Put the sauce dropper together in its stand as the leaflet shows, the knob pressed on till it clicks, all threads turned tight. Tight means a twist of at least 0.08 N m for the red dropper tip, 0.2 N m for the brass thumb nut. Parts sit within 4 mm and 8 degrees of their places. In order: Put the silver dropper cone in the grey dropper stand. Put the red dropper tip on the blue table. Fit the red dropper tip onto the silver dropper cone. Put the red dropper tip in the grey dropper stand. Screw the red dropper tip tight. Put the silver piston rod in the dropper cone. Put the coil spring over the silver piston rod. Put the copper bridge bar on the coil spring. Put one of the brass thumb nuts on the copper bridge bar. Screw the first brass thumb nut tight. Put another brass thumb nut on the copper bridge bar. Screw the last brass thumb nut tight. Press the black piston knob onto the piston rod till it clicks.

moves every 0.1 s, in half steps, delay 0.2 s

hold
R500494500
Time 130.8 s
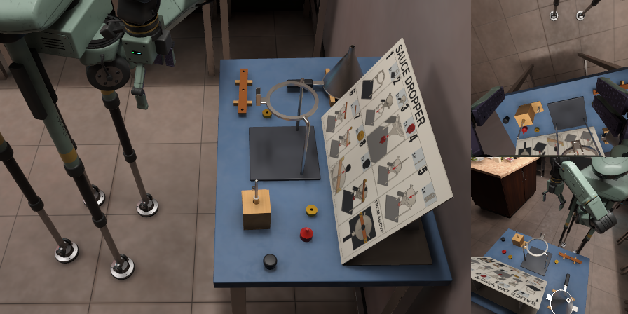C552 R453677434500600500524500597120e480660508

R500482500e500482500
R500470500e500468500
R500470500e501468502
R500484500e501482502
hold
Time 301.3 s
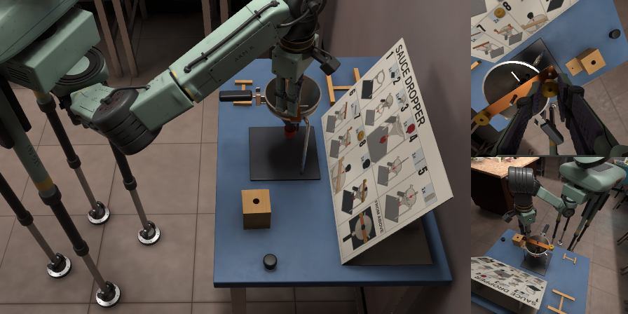C552 R522680425500600500446500416023e448660394

R514502491500500500500
R525506485
R520508489
R508506497
R500506500
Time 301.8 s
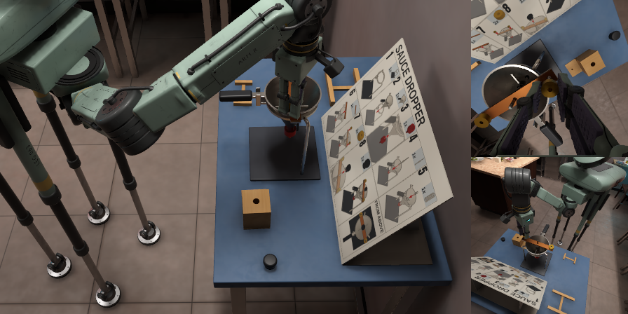C552 R525681423499600500446500416023e450661395

R498508501
R500506500
R500502500
hold
hold
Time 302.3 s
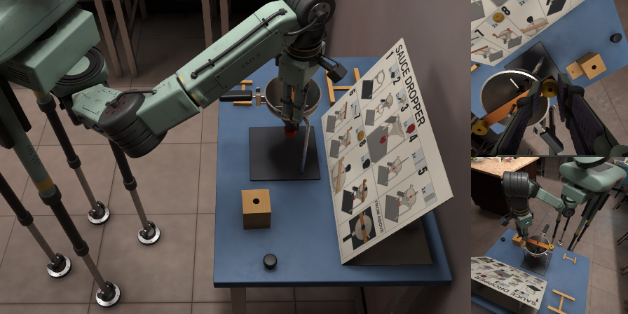C552 R525682423500600500446500416023e450662395

R500504500
R500506500500504500500
R502504499500524500500e492492501
R502502499500550500500
R502502499500580500500e486478507
R501502497500600500500
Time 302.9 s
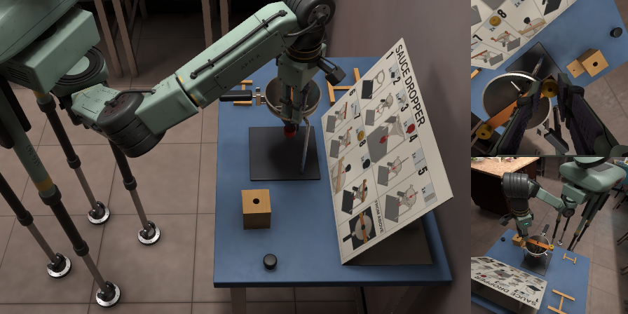C552 R525683423500600500431500428023e449661395

R501502497500610500500e495492504
R501502497498612501500
R501502497498612501500e502502499
R501502497498610501500
R501502497500614500500e501502497
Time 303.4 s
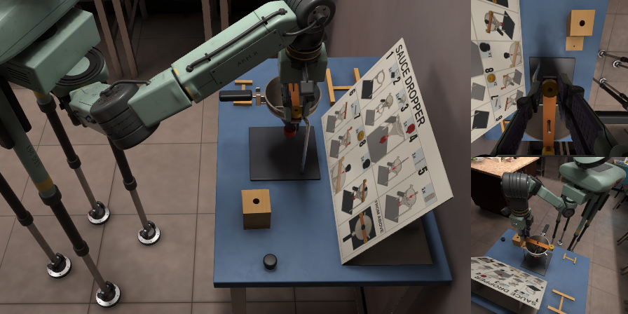C552 R525683423500600500401500517023e447658396

R501502497500614500500e503508497
R501502497498610501500
R499502498498610501500e499502498
R499502498498614501500
R499502498500610500500e499502498
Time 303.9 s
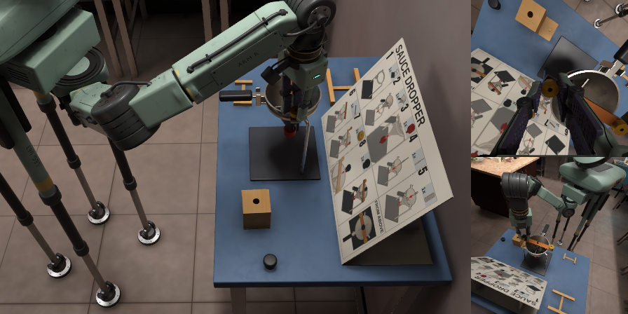C552 R525683422500600501465499594023e447659396

R499502498498612501500
R499502498498610501500e499502498
R499502498498614501500
R499502498498614501500e501502497
R499500498498610501500
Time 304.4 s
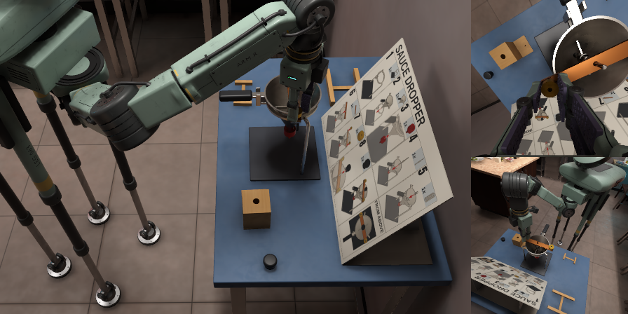C552 R525683422500600501563499578023e447658395

R500500500498610501500e502502499
R500500500498612501500
R500500500498612501500e503502501
R500500500500612500500
R500500500500606500500
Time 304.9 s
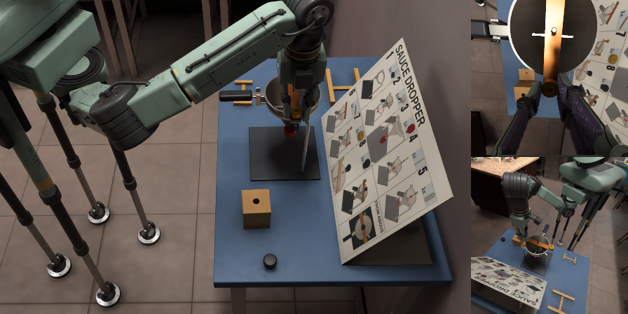C552 R525683422500600500599500486023e447658395

R500500500500580500500
R500500500498548501500e499498503
R500500500498522501500
R499500498500508500500
hold
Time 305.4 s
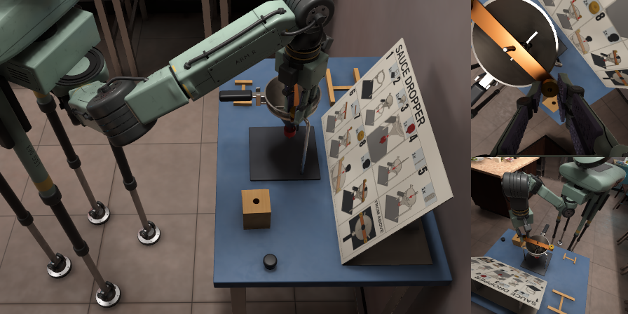C552 R525683423500600500572501431023e446657396

hold
R500500500500498500510
hold
hold
hold
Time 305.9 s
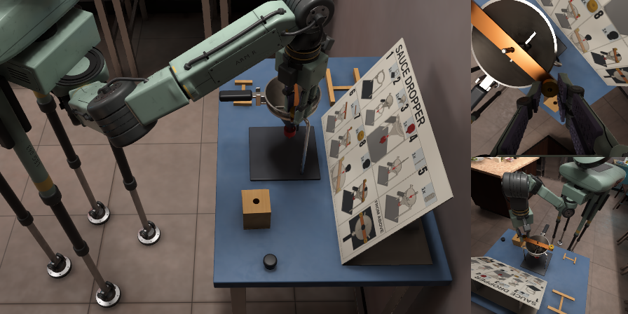C552 R525683422500600501572501430027e446657396

R500500500500494500500
R500500500500466500500
R500500500500432500500
R500502500500406500500e514522491
R502502499500396500500
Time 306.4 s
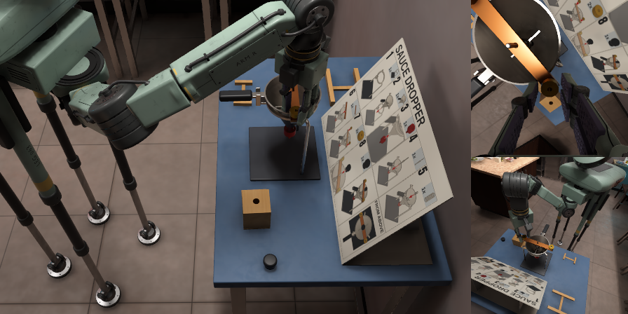C552 R525683422500600501587501451033e447659395

R499500498500390500500e514522493
R500500500500388500500e508512497
R500500500500388500500e502504499
R500500500500390500500e501500502
R502500499500390500500e498500501
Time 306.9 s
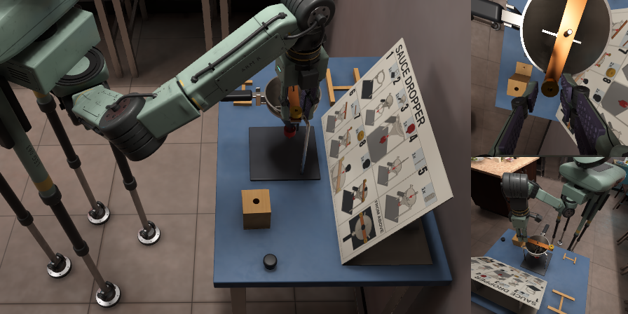C552 R525683422500600500588500548033e450663394

R502500499500388500500e500500500
R501500502500390500500e500500500
R501500502500390500500e498500501
R500500500502390499500e500500500
R500500500502390499500e500500500
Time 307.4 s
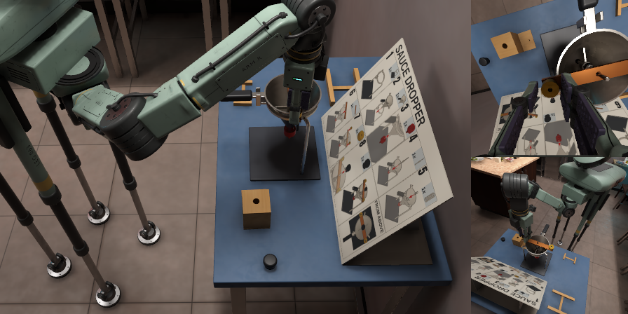C552 R525683422500600500503500600033e450663394

R500500500500388500500e500500500
R500500500499390498500e500500500
R500500500499388498500e500500500
R500500500500390500500e500500500
R501500502500388500500e501498502
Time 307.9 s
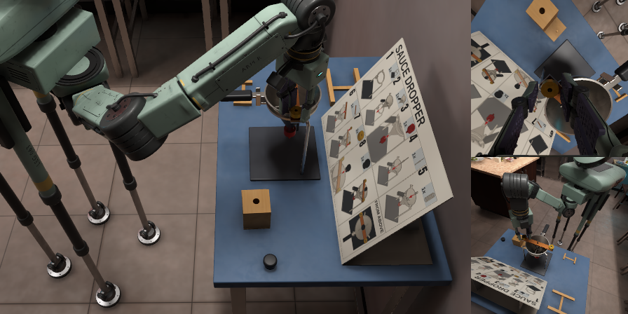C552 R525683422500600500416500554033e450664394

R500500500500390500500e500500500
R500500500500390500500e500500500
R500500500500390500500e500500500
R500500500500388500500e500500500
R500500500502388499500e497500499
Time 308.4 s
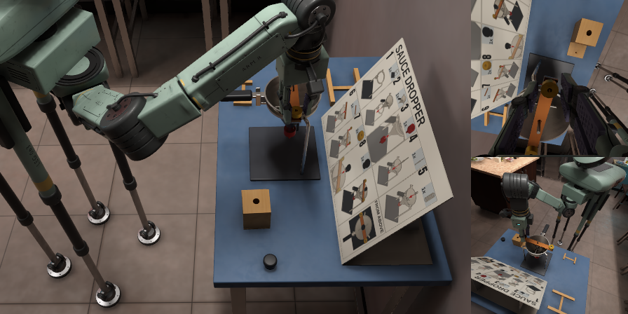C552 R525683422500600500411500455033e450663394

R500500500502390499500e497500499
R500500500500394500500e500500500
R500500500500408500500e500500500
R500500500500424500500e500500500
R500500500500456500500
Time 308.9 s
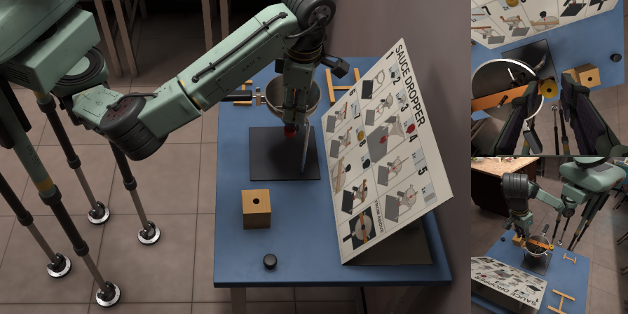C552 R525683422499600500488500401033e450663394

hold
R500500500
hold
R499500498500500500484
hold
R500500500
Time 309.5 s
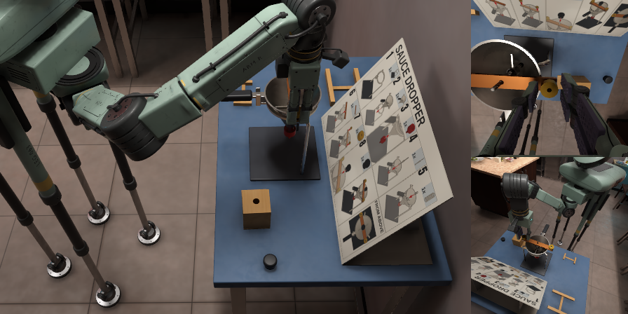C552 R525683422499600500507500400033e451664394

hold
hold
hold
R501500497500506500500
R501500497500534500500e492488503
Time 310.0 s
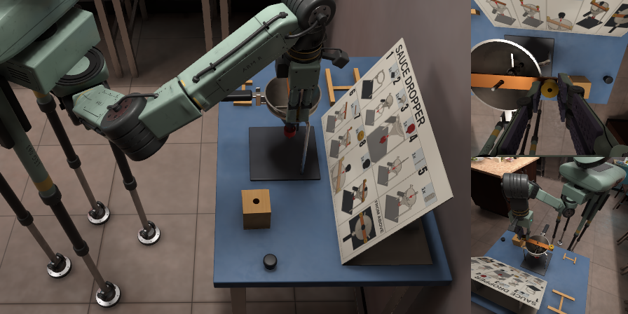C552 R525683423499600500507500400023e451664394

R501500497499568498500
R501500497499592498500e483476506
R501500497498608501500
R501500497498614501500e494488506
R499500498498614501500
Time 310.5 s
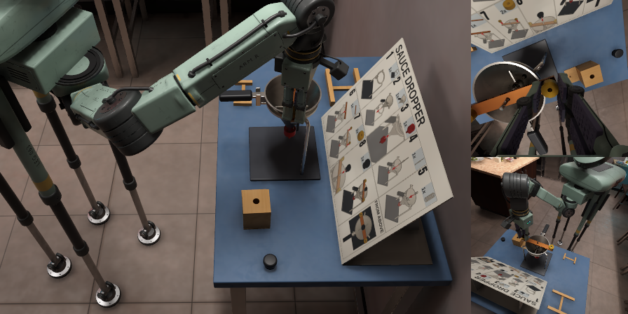C552 R525683423500600501447501415023e448659395

R499500498498612501500e500498500
R499500498498614501500
R499500498500612500500e502500499
R499500498500612500500
R499500498501612502500e503502501
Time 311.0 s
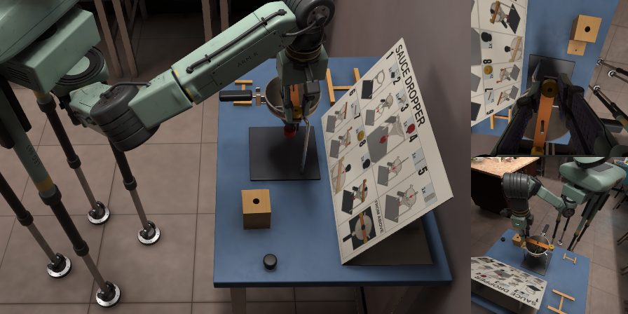C552 R525683423500600501400500503023e447659395

R499500498499614503500
R500500500498612501500e503502501
R500500500498612501500
R500500500500610500500e503504497
R500500500500614500500
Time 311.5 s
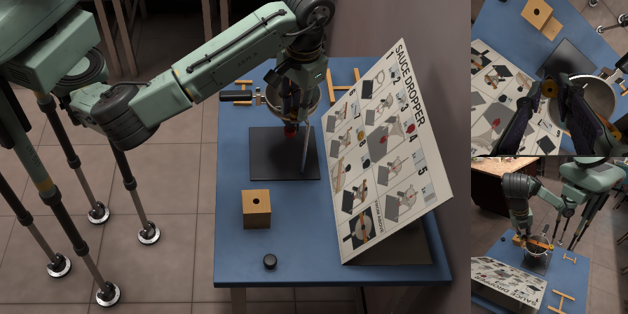C552 R525683422500600500452500587023e447658396

R500500500500610500500e502502499
R500500500498610501500
R500500500498610501500e502502499
R500500500498610501500
R500502500500612500500e502502499
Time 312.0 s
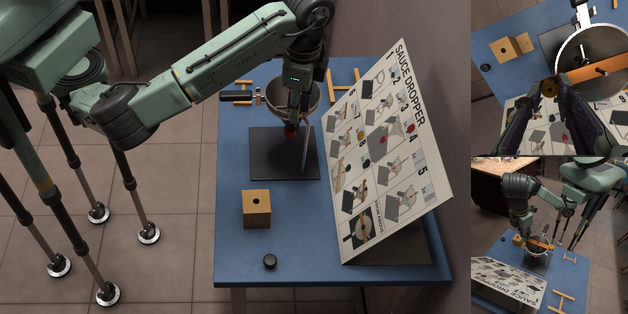C552 R525683422500600500551500586023e447658395

R500502500500612500500
R502502499500612500500e502502499
R502502499500612500500
R502502499500610500500e504502499
R502502499498608501500
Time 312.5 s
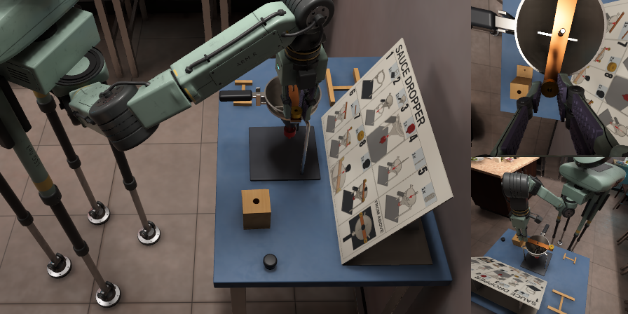C552 R525683422500600501600500499023e446658395

R502502499498596501500
R502502499500574500500
R502502499500542500500e498498501
hold
hold
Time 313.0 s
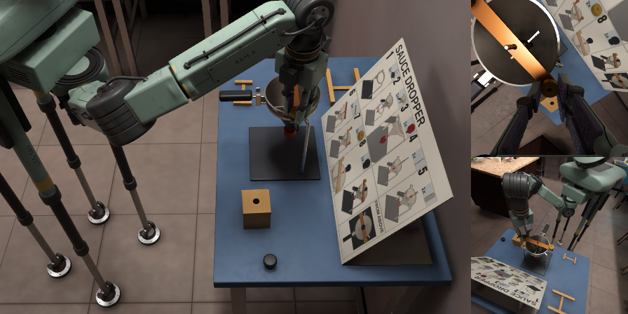C552 R525683423500600501573501431023e446656396

hold
R502502499500500500510
hold
hold
hold
R500498500500480500500
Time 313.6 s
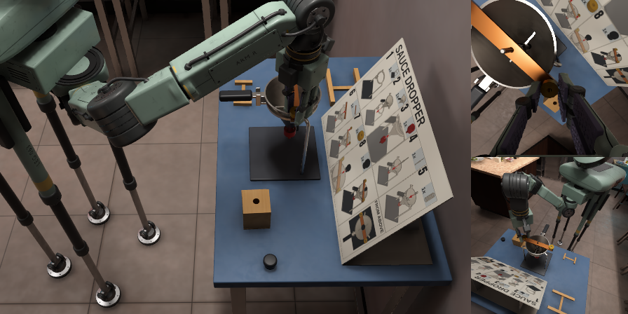C552 R525684422500600501572501430032e446657396

R500498500500448500500
R500500500500418500500
R498502501500400500500e514524491
R498500501500392500500
R500500500500390500500e511520494
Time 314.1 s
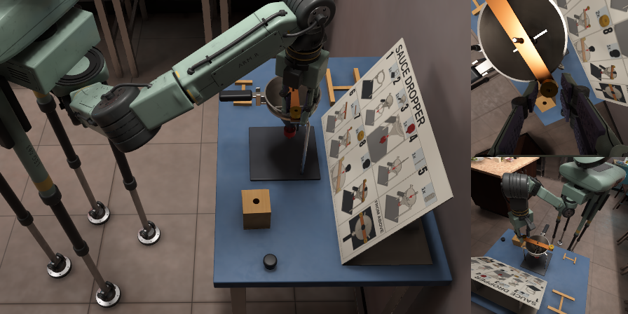C552 R525683422500600501595501468033e449661394

R500500500500388500500e506510498
R500500500500388500500e500502500
R500500500500388500500e498500501
R500500500500390500500e498498501
R500500500500388500500e497500499
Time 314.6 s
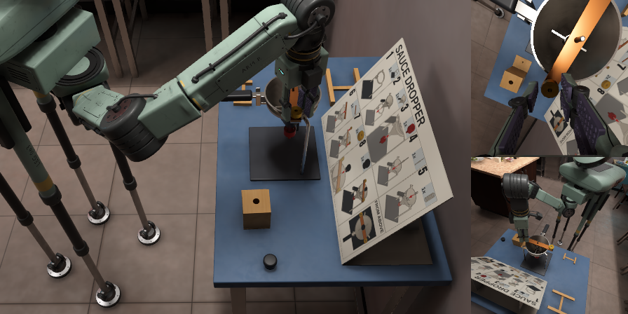C552 R525683422500600500576500565033e450664394

R500500500500388500500e500500500
R499500498500390500500e500500500
R502500499502390499500e500500500
R502500499502390499500e500500500
R500500500500388500500e500500500
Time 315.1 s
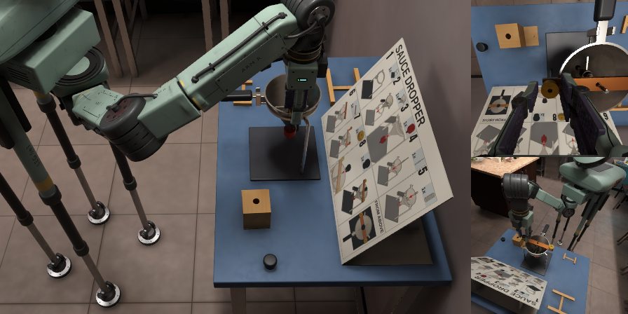C552 R525683422500600500483500598033e450664394

R500500500500388500500e500500500
R500500500500390500500e500500500
R500500500499388498500e497500499
R500500500499388498500e500500500
R500500500500390500500e500500500
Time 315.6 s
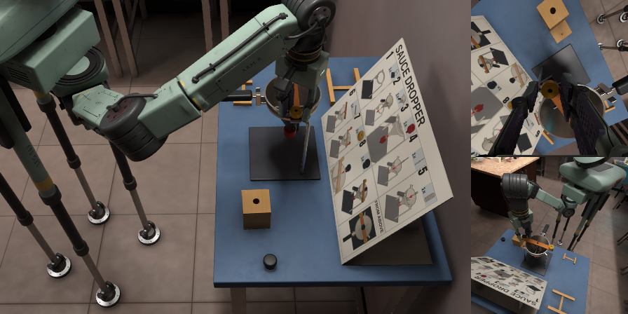C552 R525683422499600500406499535033e450664394

R500500500500390500500e500500500
R500500500500388500500e500500500
R500500500500388500500e500500500
R501500502500386500500e498498501
R500500500502390499500e497500499
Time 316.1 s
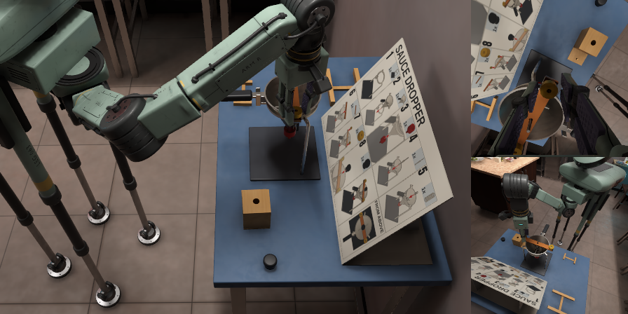C552 R525683422500600500422500437033e450664394

R500500500502398499500e500500500
R500500500500414500500e500500500
R500500500500442500500
R500500500500472500500
hold
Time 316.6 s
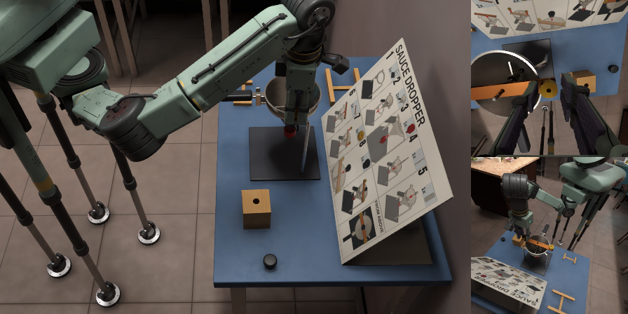C552 R525683422500600500501500400033e450664394

hold
R500500500500502500484
hold
R500500500500500500500
hold
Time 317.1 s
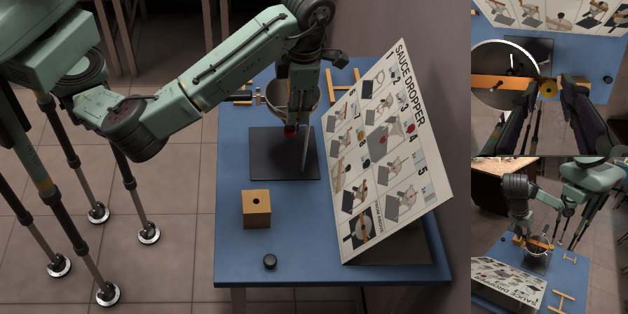C552 R525683422500600500507500400028e451664393

hold
hold
R499500498500506500500e494492502
R499500498500534500500e491486503
R499500498500568500500
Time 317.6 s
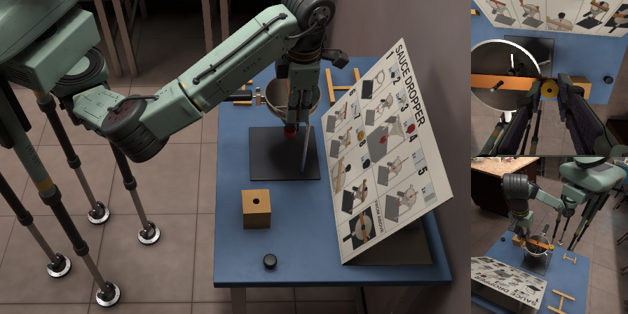C552 R525683423500600501506501400023e450664394

R499500498498592501500e486476507
R499500498498606501500
R499500498498614501500e491486505
R499500498498612501500
R499500498499614503500e501498502
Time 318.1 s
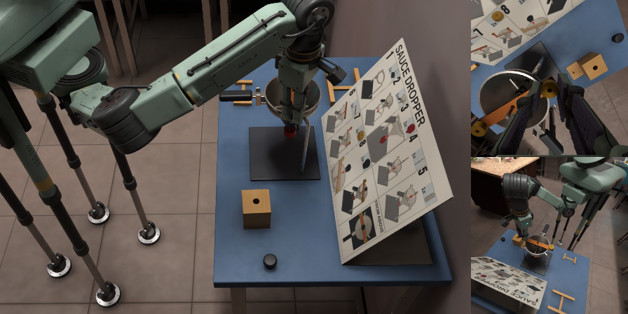C552 R525683423500600501430501428023e447659395

R499498498501614502500
R499498498500612500500e502502499
R499498498498612501500
R499498498499612503500e503500503
R499498498500612500500
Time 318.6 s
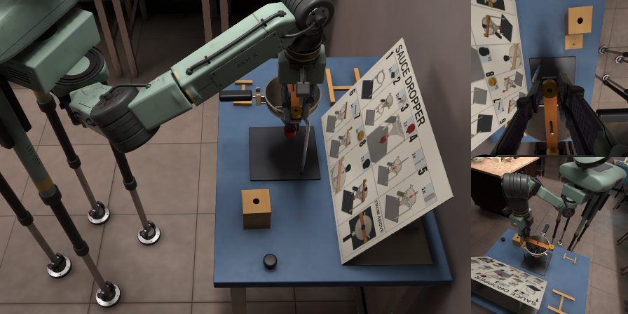C552 R525683423500600501403500524023e447659395

R499500498500610500500e502502499
R499500498498610501500
R499500498499610503500e504502501
R499500498500614500500
R499500498500610500500e500500500
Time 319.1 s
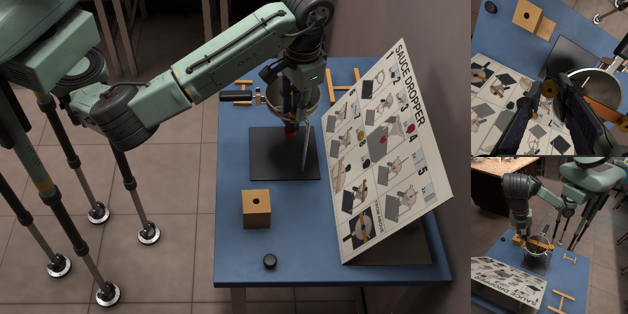C552 R525683422500600501472499596023e447659395

R499500498498612501500
R502500499499612503500e503500501
R500500500498612501500e504502501
R500500500498612501500e504504499
R500500500498612501500
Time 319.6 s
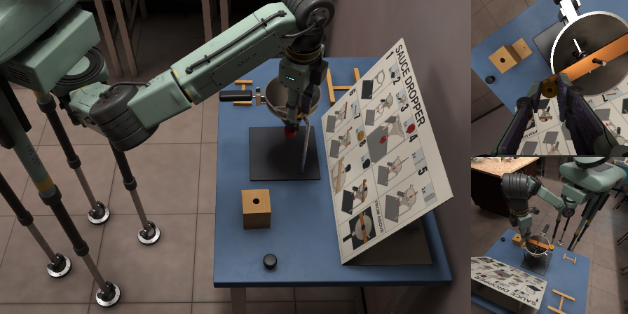C552 R525683422500600501568499574023e447659395

R502498499499612503500e503500503
R502498499501612502500
R501500497500610500500e502502499
R499500498498608501500
R499500498498594501500
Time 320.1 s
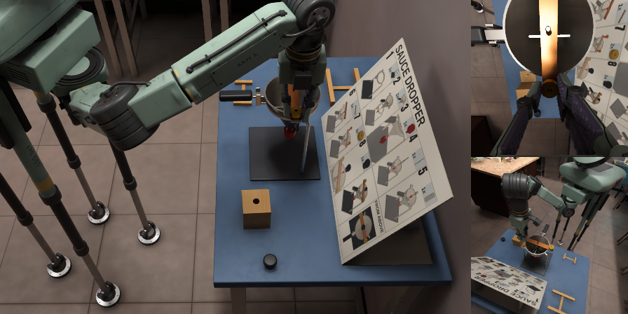C552 R525683422500600501598500479023e447658395

R499500498500576500500
R501500497500544500500
hold
hold
R501500497500500500510
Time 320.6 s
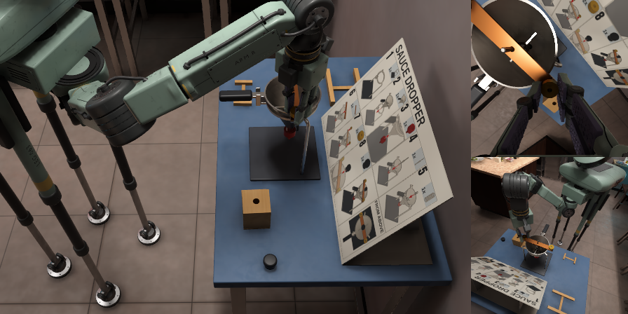C552 R525683423500600501572501431023e445656396

hold
hold
hold
R499500503500494500500
R500500500500466500500
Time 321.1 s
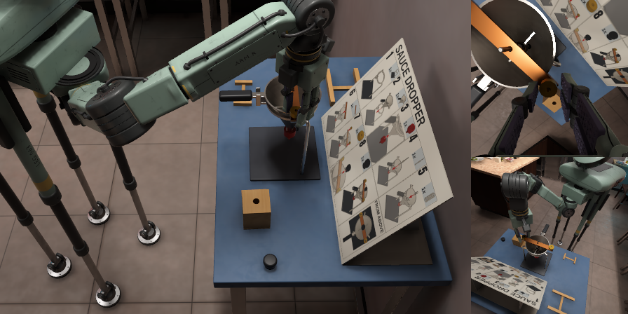C552 R525683422500600501572500431033e445656396

R500500500500434500500
R500500500500408500500
R501500502500394500500
R500500500500388500500e517524494
R500500500500390500500e508510497
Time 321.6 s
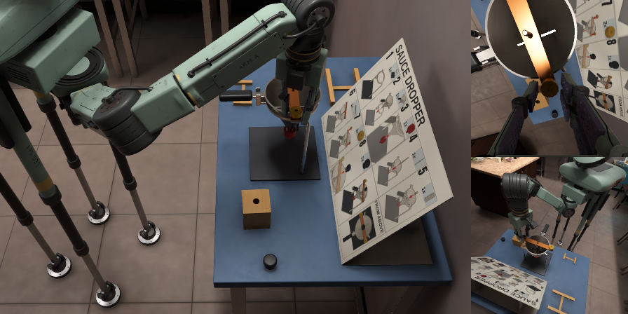C552 R525683422500600501599500488033e449662394

R498500501500388500500e502504499
R501500502499388498500e500500500
R500500500500388500500e500500500
R500500500500388500500e500498500
R500500500500390500500e500500500
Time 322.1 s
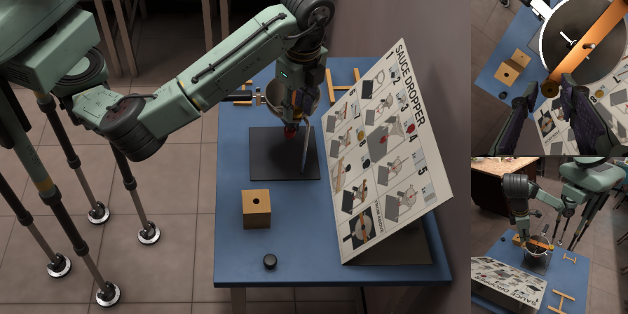C552 R525683422500600500561500579033e450664394

R500500500500388500500e498500501
R500500500500388500500e498500501
R500500500500388500500e498500501
R500500500500390500500e500500500
R500500500502388499500e500500500
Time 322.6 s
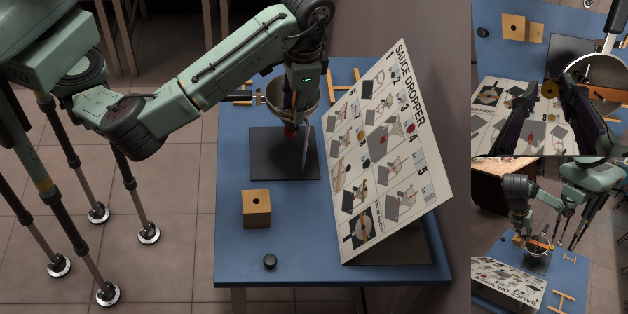C552 R525683422500600500464500593033e450664394

R500500500502388499500e497500499
R500500500500390500500e500500500
R500500500499388498500e500500500
R500500500499388498500e500500500
R500500500500388500500e500500500
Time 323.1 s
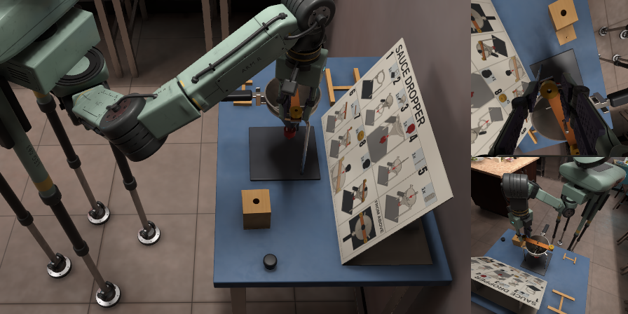C552 R525683422500600500401500516033e450664394

R501500502500388500500e500498500
R500500500500388500500e500500500
R499500498500390500500e500500500
R500500500502392499500e500500500
R500500500502392499500e500500500
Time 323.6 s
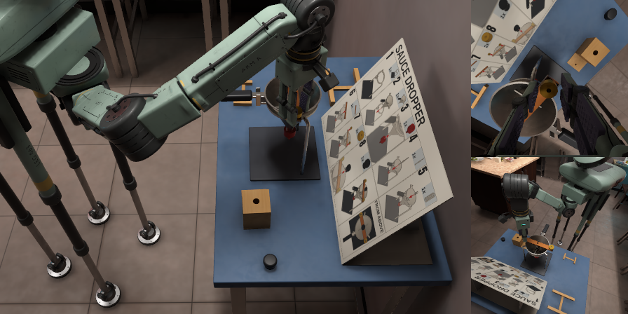C552 R525683422500600500436500423033e450664394

R500500500500404500500e500500500
R500500500500426500500e500498500
R500500500500460500500
R500500500
hold
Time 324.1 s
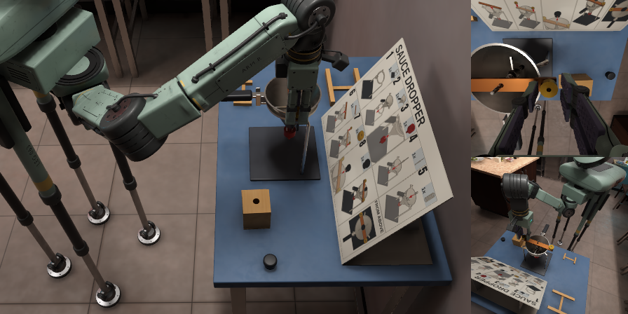C552 R525683422499600500505500400033e450664394

hold
R500500500500500500484
hold
hold
hold
hold
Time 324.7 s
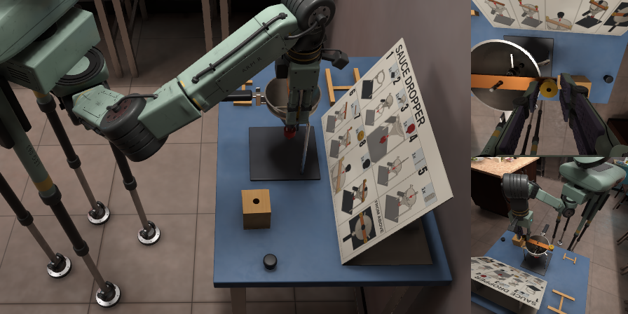C552 R525683422499600500506501400025e450664394

hold
R499500498500518500500
R499500498500552500500e491486503
R499500498500582500500
R499500498498598501500e484474508
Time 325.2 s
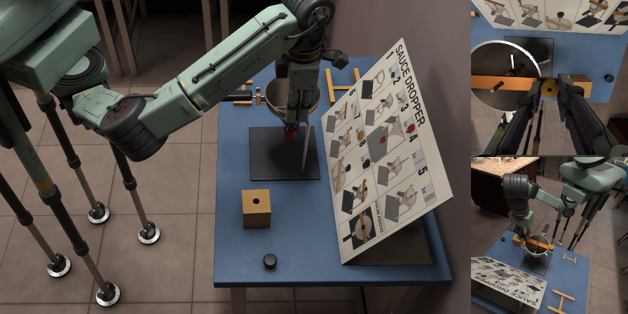C552 R525683423500600501496501400023e449663394

R499500498498610501500
R499500498498612501500e495490504
R499500498499612503500
R499500498499612503500e501500502
R499500496499614503500e503502501
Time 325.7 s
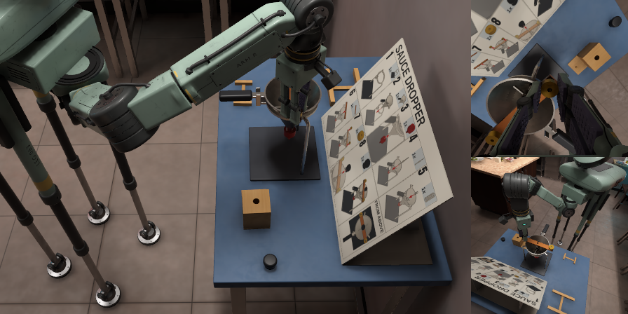C552 R525683423500600501417501444023e447659395

R499500496499614503500e503502501
R499500496499616503500e501498502
R497500497499614503500e501498502
R497500497499614503500e500500500
R497500497499614503500e500500500
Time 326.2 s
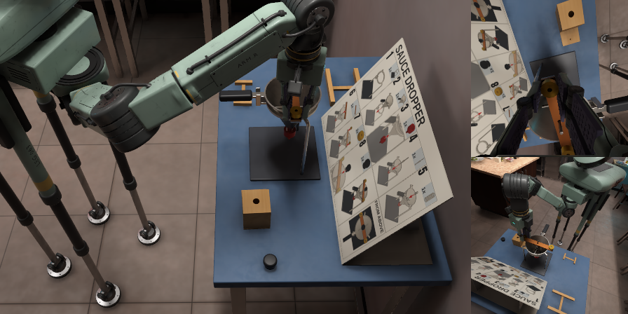C552 R525684423500600501410500543023e447659395

R497500499501612502500e501498502
R497500499501614502500e501500502
R497500499501614502500e500500500
R497500499501614502500e500500500
R497500499501614502500e504506499
